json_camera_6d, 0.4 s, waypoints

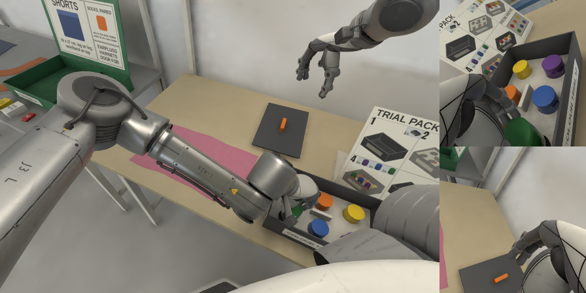R 234 -160 516, 0 64 77, -26 -74 62, 67, tips 12 9 134, 26 92 136, 7 93 136, -11 43 71. L 213 172 578, 0 64 77, -95 25 -20, 39, tips 14 -22 134, 26 -78 135, 7 -78 135, -11 -47 60. Base. Head -20 50. Camera 661, 0 -64 -77
{"right": {"position": [0.234, -0.160, 0.516], "rotation": [-0.967, 0.198, -0.162, -0.256, -0.740, 0.622], "gripper": 0.067, "thumb": [0.012, 0.009, 0.134], "index": [0.026, 0.092, 0.136], "middle": [0.007, 0.093, 0.136], "ring": [-0.011, 0.043, 0.071]}, "left": {"position": [0.213, 0.172, 0.578], "rotation": [0.320, 0.726, -0.609, -0.947, 0.247, -0.203], "gripper": 0.039, "thumb": [0.014, -0.022, 0.134], "index": [0.026, -0.078, 0.135], "middle": [0.007, -0.078, 0.135], "ring": [-0.011, -0.047, 0.060]}, "base": [0.000, 0.000, 0.000], "head": [-0.349, 0.874]}

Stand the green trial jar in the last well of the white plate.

{"right": {"position": [0.233, -0.161, 0.516], "rotation": [-0.967, 0.199, -0.161, -0.256, -0.740, 0.622], "gripper": 0.068, "thumb": [0.012, 0.009, 0.134], "index": [0.026, 0.092, 0.136], "middle": [0.007, 0.092, 0.136], "ring": [-0.010, 0.043, 0.071]}, "left": {"position": [0.213, 0.188, 0.597], "rotation": [0.321, 0.725, -0.609, -0.947, 0.248, -0.203], "gripper": 0.025, "thumb": [0.014, -0.050, 0.126], "index": [0.024, -0.064, 0.131], "middle": [0.006, -0.064, 0.131], "ring": [-0.011, -0.046, 0.060]}, "base": [0.000, 0.000, 0.001], "head": [-0.347, 0.873]}
